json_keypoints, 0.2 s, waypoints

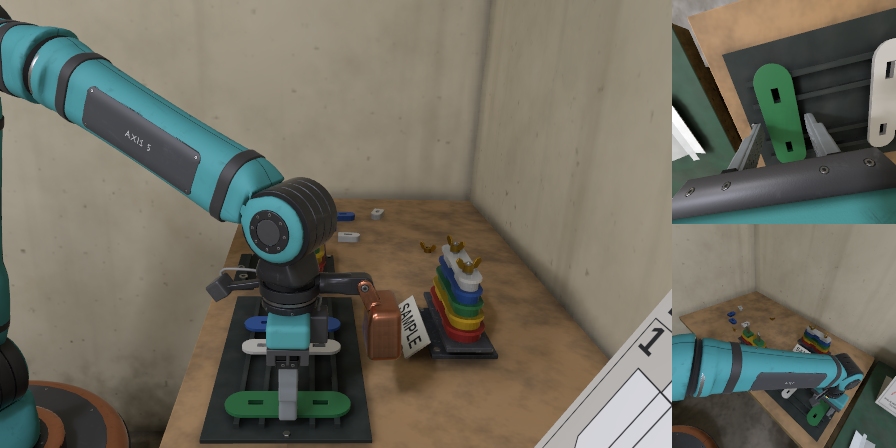R 686 -188 33, 0 0 -100, -21 98 0, 57. Camera 830 -779 465, -15 93 -33, 99 17 3
{"arm": {"points": [686.0, -188.0, 153.1, 693.7, -225.3, 33.1, 677.8, -150.4, 33.2]}}

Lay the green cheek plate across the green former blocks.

{"arm": {"points": [685.4, -187.9, 144.8, 693.1, -225.2, 24.7, 677.2, -150.4, 24.8]}}
